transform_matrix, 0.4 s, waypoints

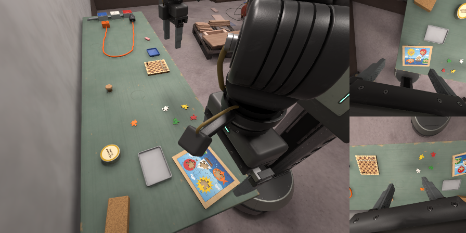R 551 -329 1107, 1 -1 -100, -19 98 -1, 70. L 616 142 1104, 0 0 -100, 0 -100 0, 110. Camera 749 235 1382, -23 -60 -77, -94 34 2
right matrix: -0.982 -0.187 0.015 0.551 -0.187 0.982 -0.008 -0.329 -0.013 -0.011 -1.000 1.107; gripper: 0.070
left matrix: 1.000 0.000 0.000 0.616 0.000 -1.000 0.000 0.142 0.000 0.000 -1.000 1.104; gripper: 0.110

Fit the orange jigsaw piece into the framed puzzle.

right matrix: -0.666 -0.742 0.075 0.606 -0.745 0.666 -0.036 -0.303 -0.023 -0.080 -0.997 1.044; gripper: 0.047
left matrix: 1.000 0.000 -0.001 0.617 0.000 -1.000 -0.001 0.142 -0.001 0.001 -1.000 1.104
